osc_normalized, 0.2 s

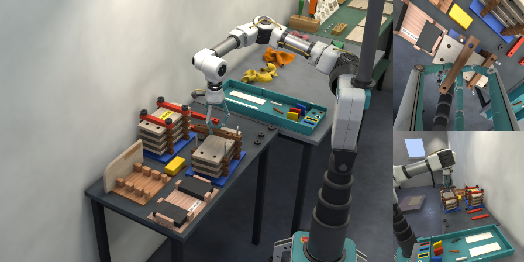R 538 3 215, 0 0 -100, -25 -97 0, 17, tips 0 -22 199, 6 9 196, -7 9 196. Base. Camera 239 1746 1437, 17 -80 -57, -98 -21 0

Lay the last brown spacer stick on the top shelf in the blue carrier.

[0.019, 0.070, -0.021, 0.028, 0.003, 0.014, 0.98, 0.000, 0.000, 0.000, 0.000, 0.000, 0.000, 0.000, 0.000, 0.000, 0.000, 0.000, 0.000]
